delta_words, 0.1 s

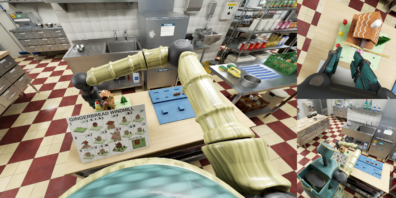R -346 530 482, -8 97 23, 95 1 32, 36. Base. Head -8 45. Camera 1565, 0 71 70, 100 0 0

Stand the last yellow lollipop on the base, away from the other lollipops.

R right 18 up 29 away 7 tipaway 0 E500500
